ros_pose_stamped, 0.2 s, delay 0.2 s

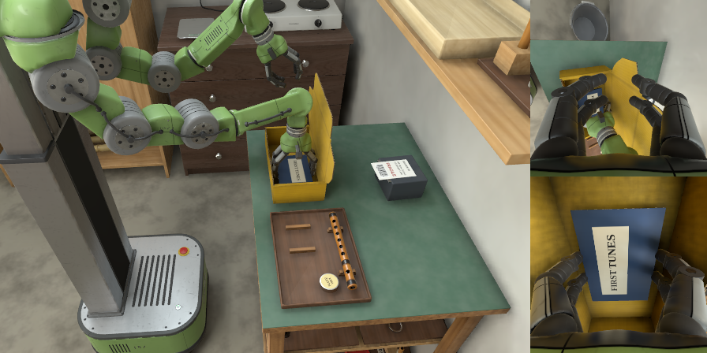R 574 45 24, 0 0 -100, -100 -2 0, 99, tips 18 -57 148, 18 59 147, -18 59 148, -18 -57 148. L 571 235 247, 50 1 -86, 86 1 50, 34, tips 18 25 147, 18 -25 147, -18 -25 147, -18 25 146. Base. Camera 422 -909 894, 4 73 -68, 100 -6 0
right_pose: {position: {x: 0.5742, y: 0.0450, z: 0.0241}, orientation: {x: 0.714, y: -0.700, z: 0.001, w: 0.001}}
right_gripper: {position: 0.0994}
right_thumb: {thumb_x: 0.0184, thumb_y: -0.0566, thumb_z: 0.1478}
right_index: {index_x: 0.0184, index_y: 0.0587, index_z: 0.1474}
right_middle: {middle_x: -0.0184, middle_y: 0.0586, middle_z: 0.1479}
right_ring: {ring_x: -0.0184, ring_y: -0.0568, ring_z: 0.1480}
left_pose: {position: {x: 0.5707, y: 0.2353, z: 0.2474}, orientation: {x: 0.677, y: 0.688, z: 0.187, w: 0.181}}
left_gripper: {position: 0.0344}
left_thumb: {thumb_x: 0.0184, thumb_y: 0.0255, thumb_z: 0.1465}
left_index: {index_x: 0.0184, index_y: -0.0249, index_z: 0.1466}
left_middle: {middle_x: -0.0184, middle_y: -0.0249, middle_z: 0.1466}
left_ring: {ring_x: -0.0184, ring_y: 0.0250, ring_z: 0.1465}
base: {forward: 0.0000, left: 0.0000, turn_left: 0.000}

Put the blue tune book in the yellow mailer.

right_pose: {position: {x: 0.5741, y: 0.0450, z: 0.0165}, orientation: {x: 0.714, y: -0.700, z: 0.002, w: -0.002}}
right_gripper: {position: 0.1007}
right_thumb: {thumb_x: 0.0184, thumb_y: -0.0578, thumb_z: 0.1477}
right_index: {index_x: 0.0184, index_y: 0.0599, index_z: 0.1474}
right_middle: {middle_x: -0.0184, middle_y: 0.0598, middle_z: 0.1478}
right_ring: {ring_x: -0.0184, ring_y: -0.0581, ring_z: 0.1480}
left_pose: {position: {x: 0.5706, y: 0.2351, z: 0.2475}, orientation: {x: 0.677, y: 0.688, z: 0.187, w: 0.181}}
left_gripper: {position: 0.0347}
left_thumb: {thumb_x: 0.0184, thumb_y: 0.0254, thumb_z: 0.1465}
left_index: {index_x: 0.0184, index_y: -0.0250, index_z: 0.1470}
left_middle: {middle_x: -0.0184, middle_y: -0.0250, middle_z: 0.1470}
left_ring: {ring_x: -0.0184, ring_y: 0.0250, ring_z: 0.1469}
base: {forward: 0.0000, left: 0.0002, turn_left: 0.000}
